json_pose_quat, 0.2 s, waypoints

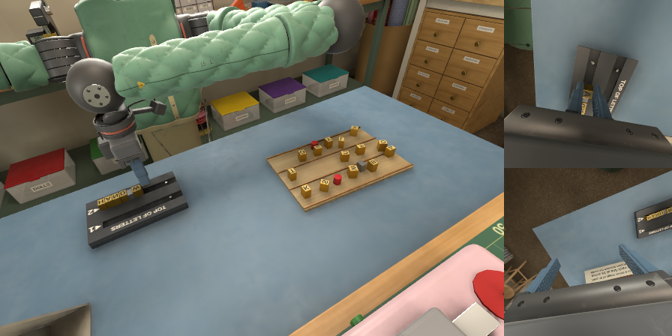R 633 -410 273, 0 0 -100, 0 100 0, 110. L 628 -66 63, 0 0 -100, 99 12 0, 17. Camera 1119 37 442, -72 22 -66, 36 93 -8
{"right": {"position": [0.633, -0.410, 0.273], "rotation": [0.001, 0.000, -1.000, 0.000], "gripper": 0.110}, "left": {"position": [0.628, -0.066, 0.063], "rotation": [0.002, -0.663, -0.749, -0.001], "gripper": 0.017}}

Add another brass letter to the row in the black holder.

{"right": {"position": [0.632, -0.410, 0.273]}, "left": {"position": [0.627, -0.067, 0.059], "gripper": 0.010}}
